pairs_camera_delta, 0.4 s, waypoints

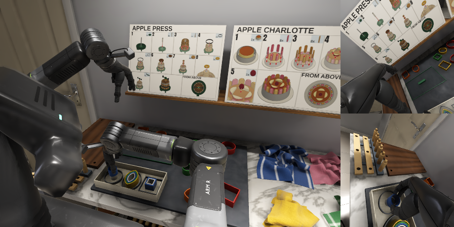R -231 215 811, 4 91 41, -46 -35 82, 28, tips 15 26 124, 24 68 125, 6 68 125, -10 42 56, -22 42 51. L -172 -78 774, 2 88 48, -30 46 -84, 96, tips 15 12 123, 23 -106 124, 6 -106 125, -10 -40 66, -21 -39 60. Base. Camera 1505, -2 -88 -48

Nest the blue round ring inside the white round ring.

R: position x=+0 y=+10 z=+3 rotation rx=+4.6 ry=-1.2 rz=+2.0 grip=-15 thumb thumb_x=+1 thumb_y=+16 thumb_z=-4 index index_x=-1 index_y=-8 index_z=-2 middle middle_x=+0 middle_y=-6 middle_z=-2 ring ring_x=+0 ring_y=+0 ring_z=+0 little little_x=+0 little_y=+0 little_z=+0 | L: position x=+0 y=+0 z=+0 thumb thumb_x=+0 thumb_y=+0 thumb_z=+0 index index_x=+0 index_y=+0 index_z=+0 ring ring_x=+0 ring_y=+0 ring_z=+0 little little_x=+0 little_y=+0 little_z=+0 | base forward=+0 left=+0 turn_left=+0.0
